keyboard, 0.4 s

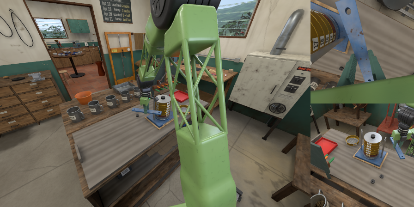R -63 494 650, 0 100 1, -22 1 -98, 31. Base. Head -10 33. Camera 681, 0 55 84, 100 0 0

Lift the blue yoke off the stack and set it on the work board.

> a27 f93 s6 e23 x31
